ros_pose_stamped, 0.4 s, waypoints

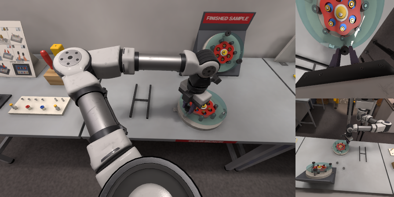R 586 -153 85, 0 0 -100, -80 -60 0, 26. Base. Head 3 50. Camera 247 4 548, 64 3 -77, 5 -100 0
pose: {position: {x: 0.5862, y: -0.1526, z: 0.0852}, orientation: {x: 0.895, y: -0.446, z: 0.000, w: 0.002}}
gripper: {position: 0.0257}
base: {forward: 0.0000, left: 0.0000, turn_left: 0.000}
head: {pan: 0.046, tilt: 0.879}

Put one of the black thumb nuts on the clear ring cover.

pose: {position: {x: 0.5862, y: -0.1526, z: 0.0772}, orientation: {x: 0.895, y: -0.446, z: 0.000, w: 0.002}}
gripper: {position: 0.0004}
base: {forward: -0.0001, left: -0.0001, turn_left: 0.001}
head: {pan: 0.041, tilt: 0.878}
